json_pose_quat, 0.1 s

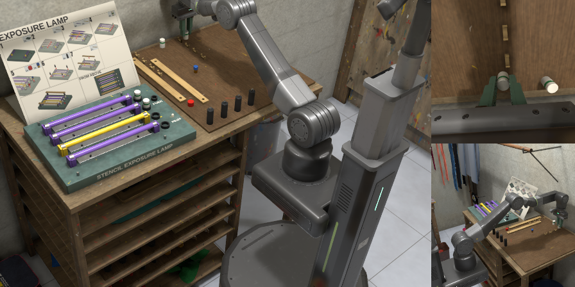R 811 -82 60, 0 0 -100, -1 100 0, 20. Base. Camera -714 1057 1135, 57 -50 -65, -62 -78 5
{"arm": {"position": [0.811, -0.082, 0.060], "rotation": [0.002, -0.003, 1.000, 0.001], "gripper": 0.020}, "base": [0.000, 0.000, 0.000]}

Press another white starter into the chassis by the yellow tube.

{"arm": {"position": [0.780, -0.060, 0.086], "rotation": [0.000, -0.003, 1.000, 0.001], "gripper": 0.000}}
